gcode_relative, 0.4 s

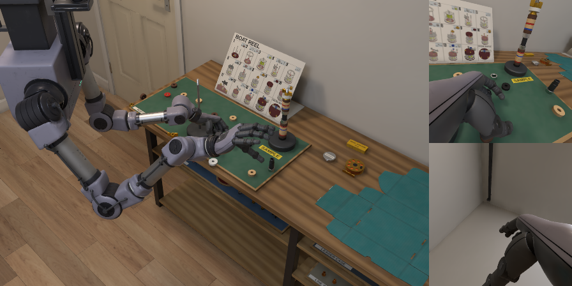R 684 -318 495, 92 -36 -18, 16 -9 98, 96, tips 15 -12 123, 26 105 124, 5 106 125, -16 106 122, -40 102 103. L 571 205 76, 41 -54 -74, -73 -68 10, 28, tips 15 -16 124, 23 -76 126, 5 -44 75, -11 -40 66, -27 -37 60. Base. Camera 544 -1308 1369, 0 75 -66, 100 -1 -1

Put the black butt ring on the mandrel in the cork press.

T2 G91 G1 X64.5 Y29.2 Z-8.9 A7.8 B5.1 C8.2 S28.7
